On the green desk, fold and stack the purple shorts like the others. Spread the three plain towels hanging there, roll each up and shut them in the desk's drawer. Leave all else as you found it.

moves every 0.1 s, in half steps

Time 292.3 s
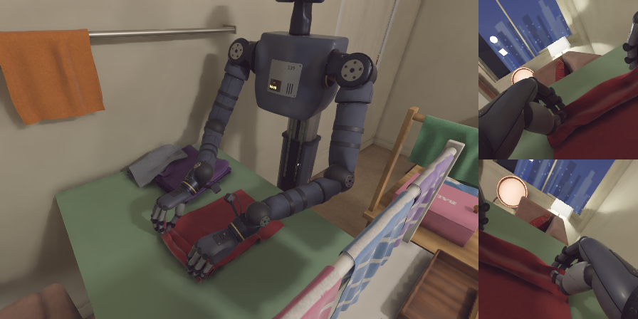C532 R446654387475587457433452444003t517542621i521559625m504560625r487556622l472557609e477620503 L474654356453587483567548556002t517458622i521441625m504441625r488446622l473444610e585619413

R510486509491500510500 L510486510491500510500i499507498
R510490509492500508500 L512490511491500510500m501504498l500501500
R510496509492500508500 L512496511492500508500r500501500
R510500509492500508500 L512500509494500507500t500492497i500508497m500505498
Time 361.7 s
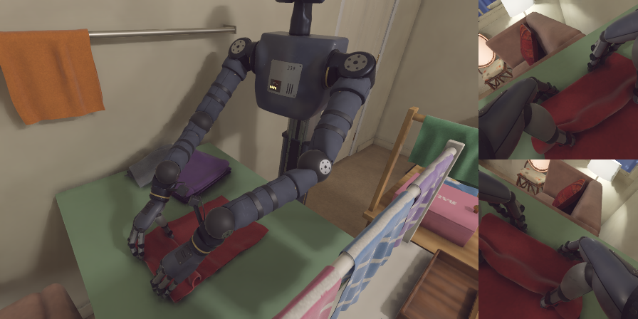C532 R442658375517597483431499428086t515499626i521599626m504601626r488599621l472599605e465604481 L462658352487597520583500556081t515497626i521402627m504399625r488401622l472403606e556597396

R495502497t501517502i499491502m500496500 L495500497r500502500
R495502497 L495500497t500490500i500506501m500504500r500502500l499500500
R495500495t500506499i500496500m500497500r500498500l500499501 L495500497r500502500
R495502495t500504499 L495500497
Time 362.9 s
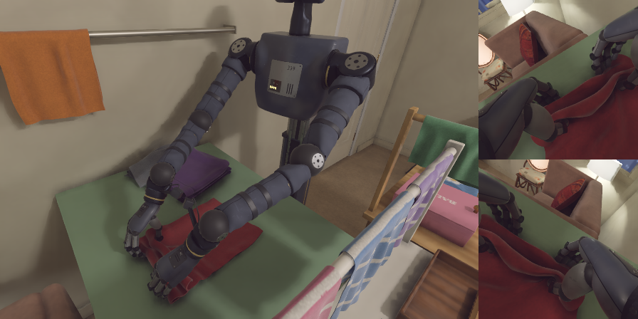C532 R439658373518597483431500428035t516528623i520575624m504580624r488580621l473581609e465601477 L459658350488597521583499556035t516472623i521425625m504419625r488422622l473420609e550593396

R497500497t499501500m500495500l500494500 L495498497t500502501r500505500l500504500
R497500497t499494502i500501501m500499501r500498500l500499500 L497500497t500507501i500498500r499500500l500499500
R497500497t499488502i501505501m500502501r500503500l500504500 L497500497t499511501i500496500r500496500l500496500
Rt499488501i501505501r500505500l500505500 Lt499511501m500499501r500496500l500496500
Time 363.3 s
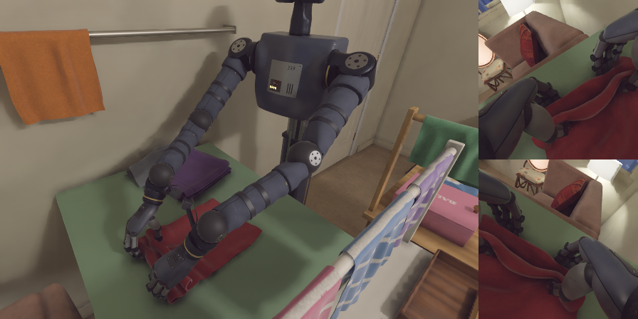C532 R438658372518597483431500428042t515520624i521577625m504578625r488577621l472580609e465600476 L458658349488597521583499556044t515480624i521422625m504421625r487422622l472420609e548591396

Rt499491500 Lm500499500
R500500500t500496500 Li500499500
hold
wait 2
R500498500 L502500500
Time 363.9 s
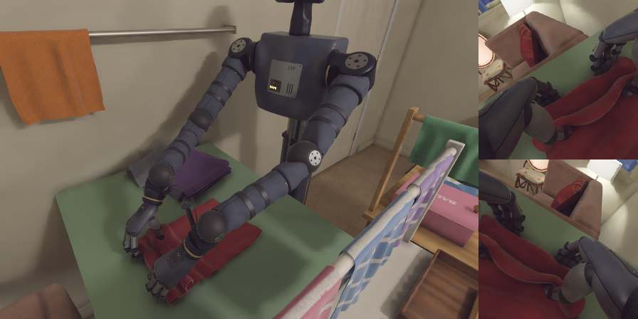C532 R438658372518597483431500428050t515514624i521579626m504579625r488580621l472582609e465600476 L458658349488597521583499556050t515485625i521421625m504420625r488421622l472418609e548590396

hold
L502500500
hold
hold
R502496500t500497500i500504500m500503500r500503500l500503500 L502496500t500504500i500497500m500497500r500496500l500497500
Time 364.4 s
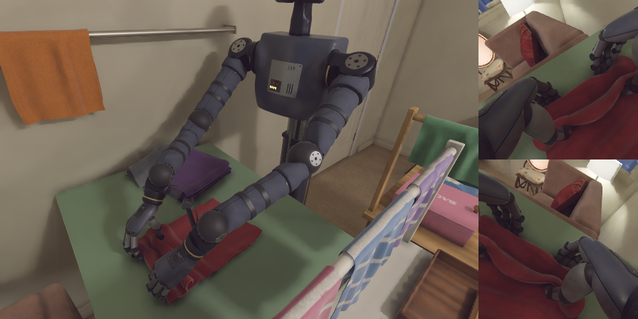C532 R438658372518597483431500428050t515514624i521579626m504579625r488580621l472582609e465600476 L458658349488597521583499556050t515485625i521421625m504420625r488421622l472418609e548591396

R502490502m500504500l500504500 L502490502500500502500i500496500l500496500
R503486503t500495500i500506500m500506500r500505500l501503500 L503486503t500506500i500494500m500495500r500494500
R505484505t500497500i500503500m500503500l500503500 L505482503500498502500t501503500i500497500m500497500r500497500l500497500
R506476508500500502500 L509476504497494503500
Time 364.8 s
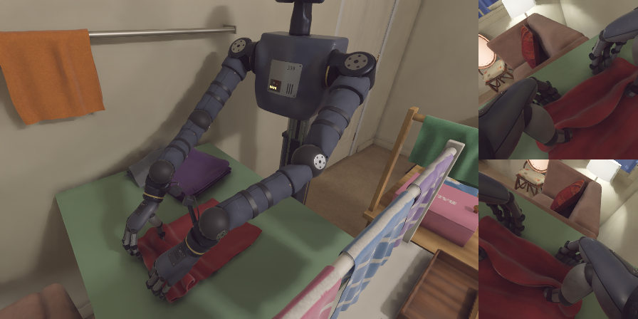C532 R439655372518597483430500428060t515510624i521585626m504585625r487585621l473586609e464600477 L459655350486597520583500556060t515491625i521415625m504416625r487415622l472414609e552594395

R506468510497502503500r500500501l500501500 L513468507497488503500r500501500l500499500
R506460512495502505500r500499500 L517460508497484503500l500501500
R505456515495502505500t500501500i500501500r500498500l500498500 L518456510497482505500t500499500i500501500r500503500l500503500
R506464518497502503500t500506500i500498500m500499500r500495500l500494500 L522464513497484505500t500493499i500504500m500502500r500506500l500506500
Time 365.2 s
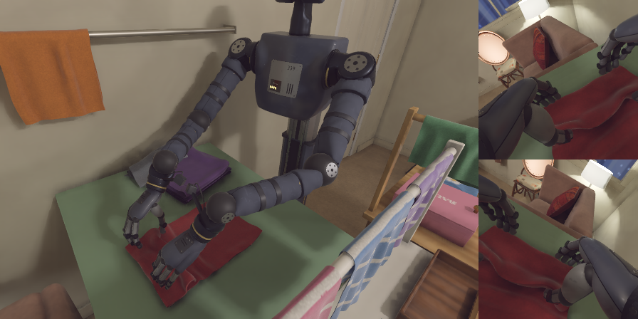C532 R440646375514597479429495429060t515509624i521585626m504585625r488584621l473587609e462603482 L462646351481597515576504565060t515491625i521416625m504415625r488416622l472414609e562600395

R508476518497500503500t500502500m500498500r500499500l500498500e488506526 L523476516497486503500t500498500i500502500r500501500l500501500
R514488522t500505500 L525488518498490502500t500495500i500503500m500502500r500504500l500504500e536518504
R518496527502500500500t500499500i500498500m500498500r500501500 L527496525t500501500i501500500m500500501r500499500l500498500
R525500532t500504500m500499500 L534500530501500496500m500501500r500499500
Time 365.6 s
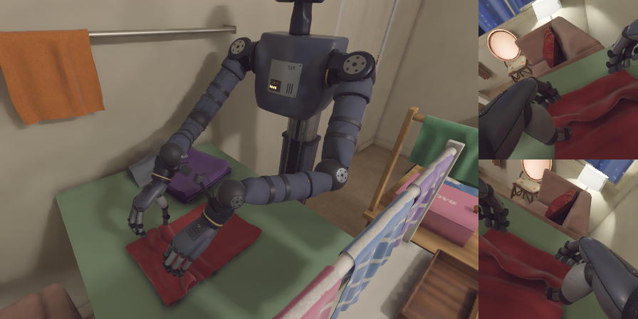C532 R442643380512597479429493430054t515514624i521582626m504583625r487583622l472584609e461605488 L468643355478597512570507571053t515486624i521419625m504417625r488420622l472418610e570605396

R534500539502500498500t500499500i500501500r500498500l500499500 L539502536t500501500i500501500m500500501r500499500l500498500
R541500544502500498500i500499500m500499500 L544500541i500501500m500502500
R546500550504500501500t500499500i500500499m499500500l500498500 L549500544501502496500m500501500l500501500
R553500555504500499500t500505500i500497500m500499500l500499500 L554500549m500502499
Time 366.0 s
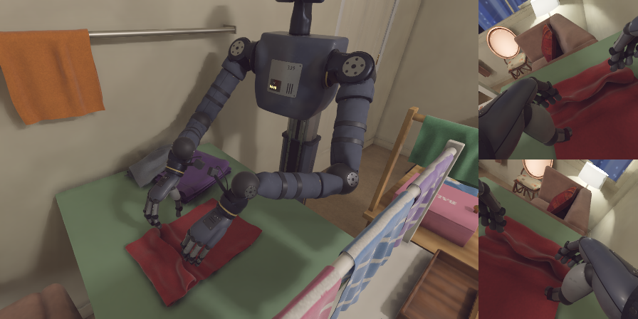C532 R451643390512597480429494430053t515513624i521581626m504582625r488581622l472583609e462610497 L477643364481597512571505571053t515487624i521419625m504418626r487419622l472416610e581610399

R556500560t500501500m500498500r500499500l500499500 L559500555501500496500m500501500r500501500l500502500
R561500563502500498500t500505500i500497500e509520551 L562500559t500495500i500503500m500501500
R560500561504500501500t500498500i500499500 L560500559500500498500t500499500i500501500
R539500538m500499500 L537500537t500493500i500504500m500502500
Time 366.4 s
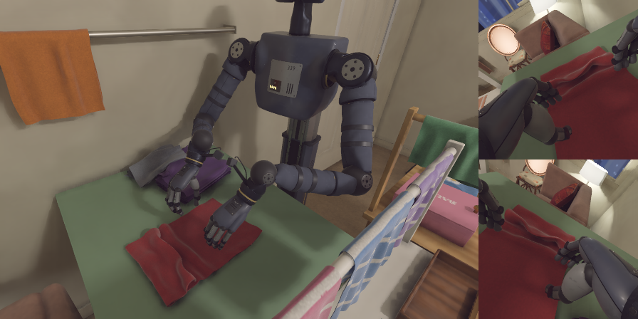C532 R464643403512598482429496430047t515517624i521579625m504580625r488580622l472582609e465615508 L491643377482598512571504571049t515485624i521421625m504420625r488420622l472418610e595615404

L512500511t500501500i499500500m500501500
R498502500 Li500499500
hold
R500500500 L498500500
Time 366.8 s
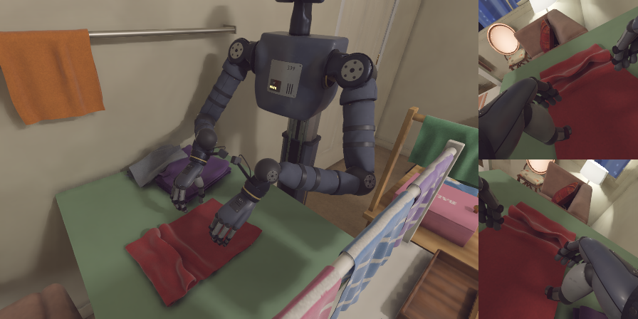C532 R466643405512598483429496430050t515514624i521579626m504579625r488580622l472582609e465615509 L493643378483598512571504571049t515485624i521421625m504421625r488420622l472418610e596615404

hold
hold
R502500498
hold
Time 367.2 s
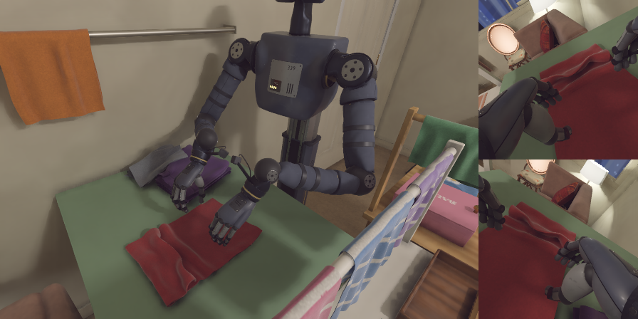C532 R466643405512598483429496430050t515514624i521579626m504579625r488580622l472582609e465615509 L493643378483598512571504571050t515485624i521421625m504421625r488420622l472418610e596615404

hold
L500498502
hold
Le496506509
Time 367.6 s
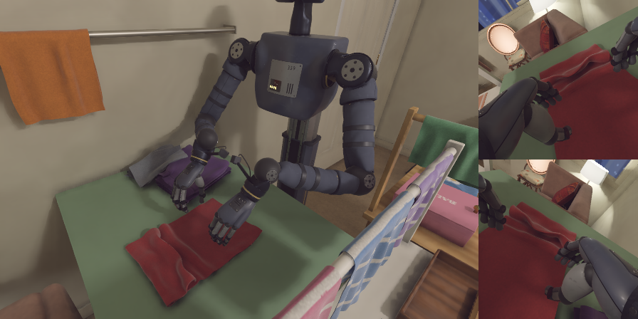C532 R466643405512598483429496430050t515514624i521579626m504579625r488580622l472582609e465615509 L492643378483598512571504571050t515485624i521421625m504421625r488420622l472418610e596615404

Le484520533
Le475530556
R500498502 Le469532563
Le465528564
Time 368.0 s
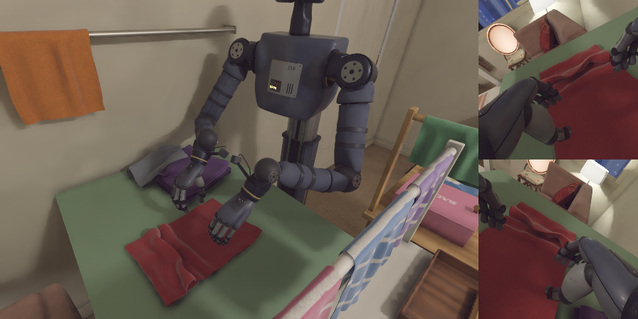C532 R466643405512598483429496430050t515514624i521579626m504579625r488580622l472582609e465615509 L492643379482598513571504571050t515485624i521421625m504421625r488420622l472418610e591620415

Le461522565
Le465516556
hold
hold
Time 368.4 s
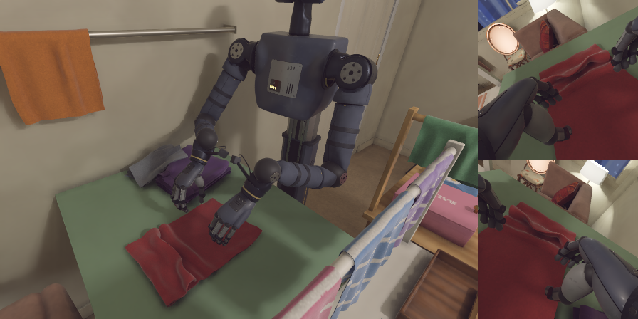C532 R466643405512598483429496430050t515514624i521579626m504579625r488580622l472582609e465615509 L492643379483598513571504571050t515485624i521421625m504421625r488420622l472418610e585624425

hold
R525504524 L527504525e544500496
R548510550 L552510551e580502502
R557512556 L560512561e577506522
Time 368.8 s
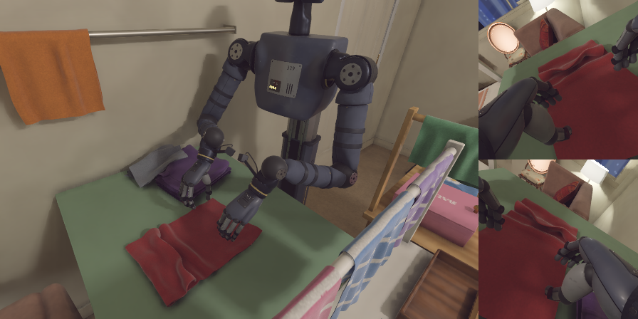C532 R473644412512598482429496430050t515514624i521579626m504579625r488580622l472582609e467617514 L500644385483598512571504571050t515485624i521420625m504421625r488420622l472418610e594624425

R552514551r500499500 L553512555i500501500r500501500
R542516542 L543514545
R533518534 L535518537
R527518525 L527520527
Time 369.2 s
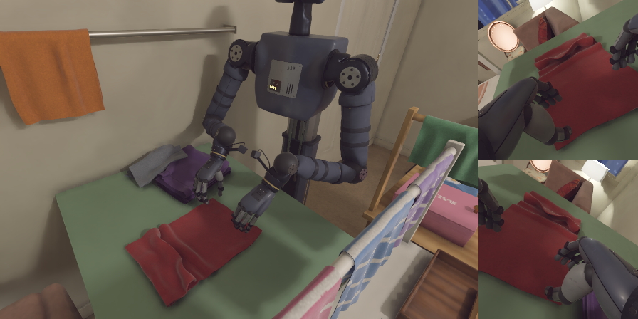C532 R482648421512598483429496430050t515514624i521579626m504579625r488580622l472582609e472620522 L509648395482598512571504571049t515485624i521421625m504421625r488420622l472418610e606625433

R518518519 L518520519
R512520511498500502500 L512518511498500502500
R505522505497500503500 L507522506495500503500
R503524505497500503500e501498513 L503524503495500503500
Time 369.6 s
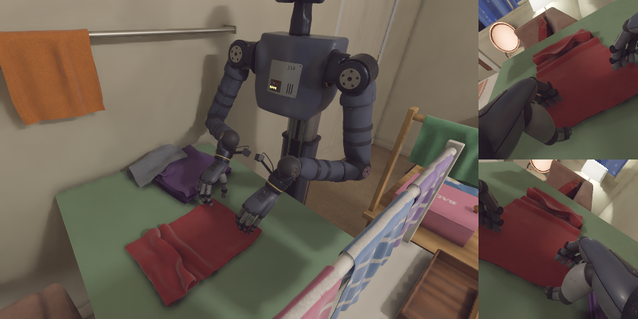C532 R484652423510598481429494430050t515514624i521579626m504579625r488580622l472582609e474621526 L511652397481598510571506571049t515485624i521421625m504421625r488420622l472418610e611625437

R503526503495500505500 L502526502495500503500
R502528502495500505500 L502528502495500505500
R502526502495500503500 L502526502497500505500
R502516500 L502516502
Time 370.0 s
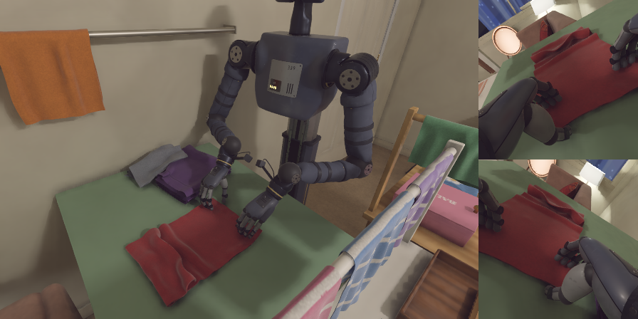C532 R484658423507597477429489430050t515514624i521579626m504579625r488580622l472582609e476621529 L512658397478597507570511570049t515485624i521421625m504421625r488420622l472418610e614624440

hold
R500504500
Rt501500500 Lt500501500
Rr500497500l500497500 Lt499500500r500503500l500503500
R500504500502500498500t501505500i500497500m500499500r500494500l500494500 L500504500502500498500t500495500i500502500m500502500r500506500l500506500
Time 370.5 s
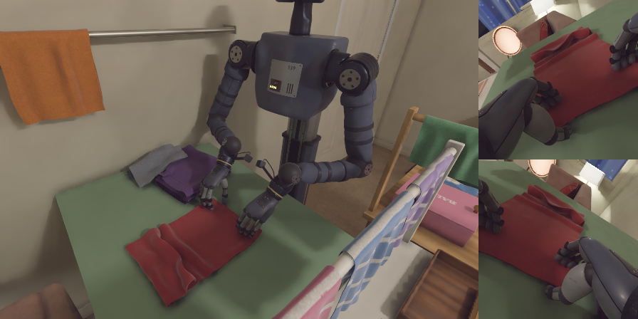C532 R484658423508597478429490430049t515515624i521579626m504579625r488578622l472580609e476621529 L512658398478597508570511570048t515484624i521421625m504421625r488422622l472420610e614624441

R498506498505500497500t501510499i500494499m500497499l500494500 L498504498503500497500t500490499i500505500m500503500
R498504498505500495500t501516498i499491499m500495499r500496500l500496500 L498504498505500495500t501485498i499508499m500505499
R497504497505500495500t501513498r500497500l500497500 L498504500505500495500i500507499m500504499r500503500l500503500
Rt501513498i500492499m500494500r500495500l500496500 L500502500503500495500t501487497i500508499m500506499r500505500l500504500
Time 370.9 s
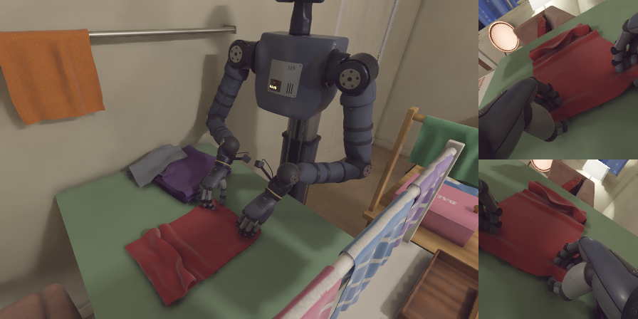C532 R484658423511598481429494430028t516530622i520570625m504575624r488573621l472574609e475621528 L511658397481598510571506571028t516470622i521430624m504425624r488426622l472425610e612625439

Rt500509498i500493499m500493500r500495500l500495500 L500502500503500497500i500507499m500506499r500505500l501505500
Rt500508498i500494499m500493500r500494500l500495500 Lt500492498i500506499m500506499r500506500l501505500
R502504500502500498500t500506498i500495499m500494499r500494500l500495500 Li500505500m500505500r500505500l500504500
Rt500505499i500496499m500495499r500495500l500495500 Lt500496500m500504500r500505500l500504500
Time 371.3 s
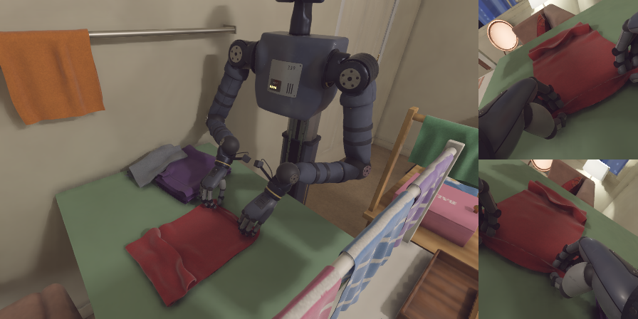C532 R484658423511598482429494430010t517539620i521562623m504567624r488566621l472568609e475621527 L511658397482598511571505571012t516461620i521437624m504432624r488433622l472431610e611625439

Ri500496500r500496500 Lt500497500i500503500m500504500r500504500l500503500
R502504502501500496500t500503500m500497500r500496500l500497500 L502504502502500498500t500496500i500504500m500504500r500504500l500504500
Rt500503499i500496499m500497500l500497500 Lt500496499i500504499m500504500r500504500l500504500
Rt500504499i500496499m500497500r500496500 Lt500496499i500504499m500504500r500504500
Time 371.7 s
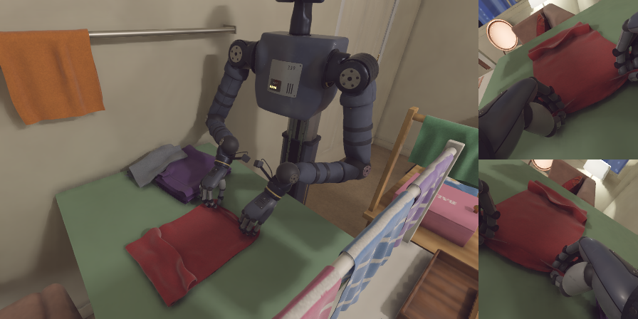C532 R484658423512598482429495429006t517541620i521560624m504564624r488563621l472564609e475621527 L511658397482598511571505571006t517459621i521440624m504436624r488437621l472436610e611625438

Rt500504499i500495499m500497500l501498500 Lt500495499i500504499m500504500r500504500l500503500
R502504500502500498500t500504499 L502504500502500498500i500504499
Rt500505499i500495499m500497500r500497500l500498500 Lt500495499i499505499m500504499r500503500l500502500
Ri500495499l500498500 Li499506499r500503500l500502500
Rt500506498i500494498r500497500l500498500 Lt500495498m500504499r500503500l500502500
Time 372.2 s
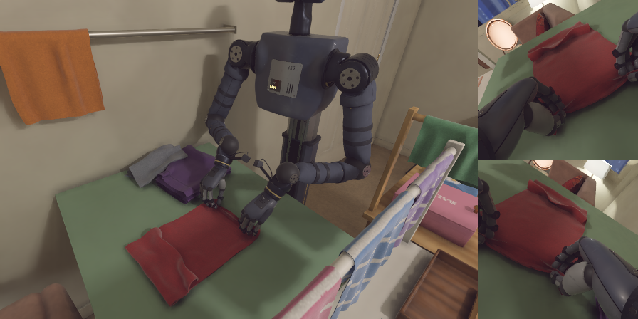C532 R484658423512598482429496429004t517541621i521560624m504561624r488560621l472561609e475621527 L511658397482598512571504570003t517458621i520441625m504438625r488440622l472439610e611625438

Rt500507498m500497499l500498500 Lt500494498i500506498m500504499r500503500l500502500
Li500506498m500504499
Ri499494498r500498500 Lt500493498m500504499l500501500
Ri499493498m500497499l500499500 L502506500i500506498r500502500l500501500
R500502500502500498500 L502504500502500498500i500507498m500504499
R498490500506500493500 L498490498508500494500m500505499r500502500l500501500
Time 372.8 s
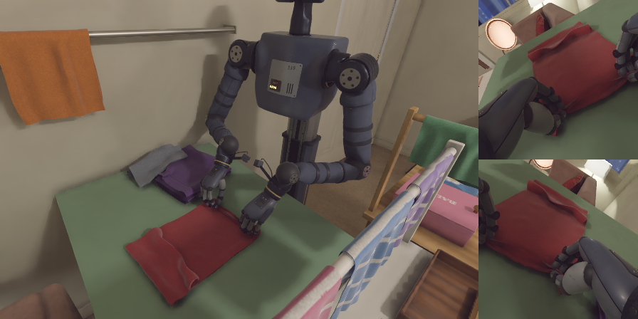C532 R484658423513598483429497429003t517542622i521560625m504560624r488557621l472559609e475621527 L512657397483598513571503570002t517457622i521441625m504439625r488442622l472442610e611625438

R495478495511500488500t500507497i500492498m500497499l500499500 L495478495511500488500t500492497r500502500
R490472490513500487500t500508497r500499500 L490474490513500487500i499507498r500502500l500501500
R490474490513500487500 L488476489513500487500m501505498l501501500
R486480489513500487500m500497500r500499500 L487480487513500487500t500491497i500508498r500502500
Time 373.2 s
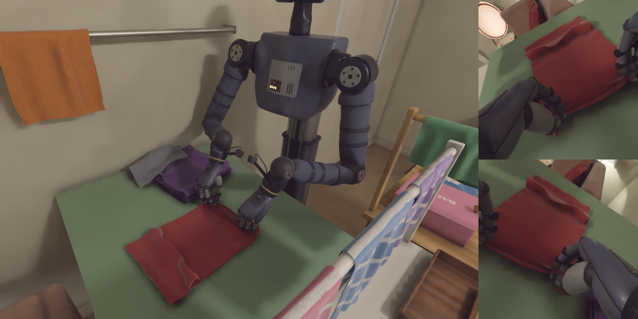C532 R483652421523597493430511430003t516541622i521558625m504559624r488556621l472558609e472620521 L510652396493597522570489570001t517458622i520442625m504441625r488445622l472443610e604625432

R485486484516500485500 L483484484516500485500l500501500
R482492481516500483500t500509497r500499500l500499500 L480490479516500483500l500501500
R480494479516500485500t500510497i499492498m500497499 L479494477516500485500t500489496i499508497m500505498l500502500
R487496487510500492500r500499500 L487496487510500492500r500501500
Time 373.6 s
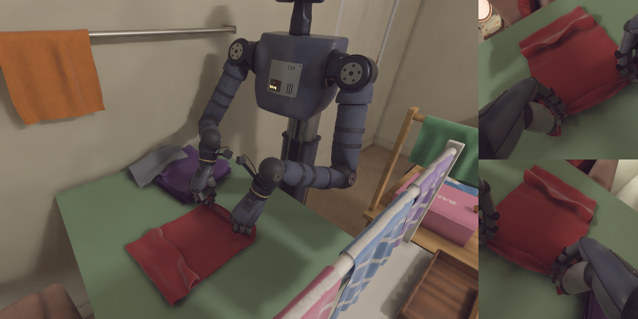C532 R479650418534594504432527432002t516541622i521558625m504558624r488555621l472557609e469618512 L506650392504594534568473568001t517458622i521443625m504441625r488446622l472444610e592624423

Rm500497499r500498500l500499500 L497498497503500497500
Rt501511496i500491497m500496499l500498500
hold
Rt501512496
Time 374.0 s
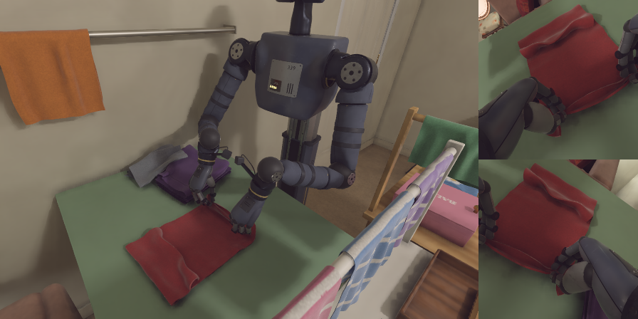C532 R479650418534594504432527432001t516541623i521558625m504557625r488554621l472555609e469617511 L506650392504594534568472568001t517458622i521443625m504441625r488447622l473445610e590623422

Rr500499500
R498502498i499491497 L500502498
R496502499i499490497m501496499l501499500 L500502498
Rt501512495r500499500
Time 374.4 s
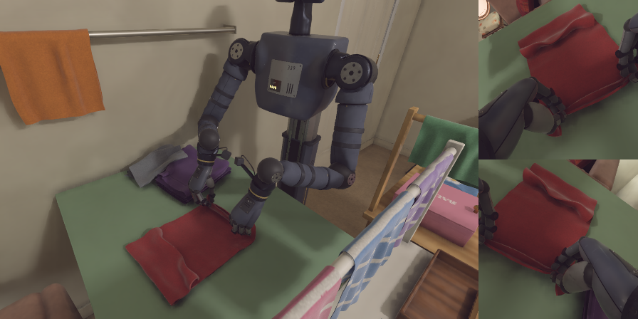C532 R479650418534594504432527432001t516541623i521558626m504556625r488553621l472554609e469617511 L506650392504594534568472568001t517458622i521443625m504441625r488447622l473445610e590623422

Rt501513495
Ri500489496m500496498r500499500l500499500
R500500500
R497500497503500497500 L497500495502500498500e495496487
R487502487508500492500 L487502487508500494500e484486463
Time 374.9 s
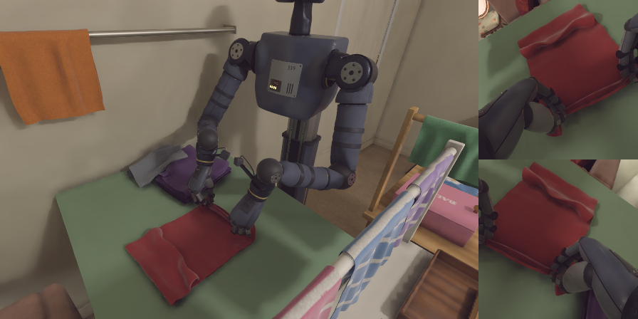C532 R478651417535593506432530433001t516541623i521557626m504556625r488552621l473553609e468617510 L505650391505593535568470567001t517458622i521443625m504441625r488447622l473445610e590623421

R480506479511500488500 L480504479511500488500e470480452
R480506479513500489500 L480506479513500487500
R483508484511500488500 L483508484511500488500
R488508489508500492500 L486510489508500492500e475486476
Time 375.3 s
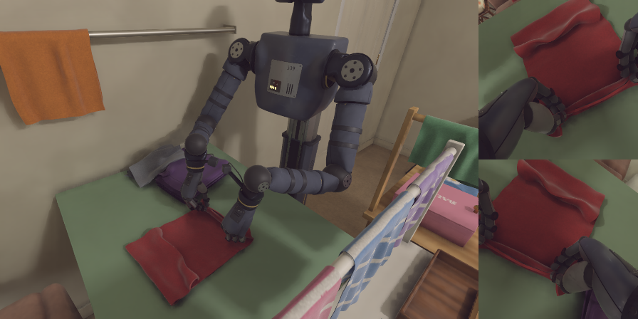C532 R474652413544589514436542436001t516541623i521557625m504556625r488552621l473553609e467615503 L501652387514589543564458564001t517458623i521443625m504442625r488447622l473445610e583619413

R490510491508500494500 L490510491508500494500e485484474
R492512492506500493500 L492512488506500493500e487486476
R490510490500500500500t501512495i499491497m500497499 L491510488500500498500t500491497i500507498m500504499e495492485
R490506490491500510500t500506498i499494498m500499500r499502500l500503500 L490506490490500510500t500493498i500505498
